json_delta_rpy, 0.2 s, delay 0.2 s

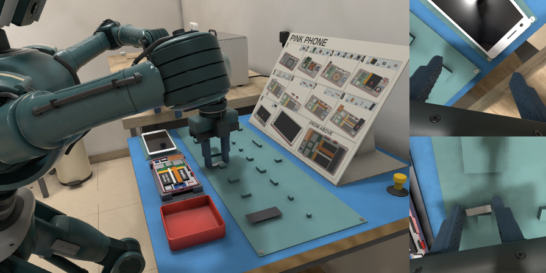R 433 -93 14, 0 -1 -100, 98 18 0, 38. L 372 163 75, 1 0 -100, -50 87 -1, 85. Base. Camera 222 -735 376, 26 88 -40, 95 -31 -9

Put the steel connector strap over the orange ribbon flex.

{"right": {"grip": 0.31}}
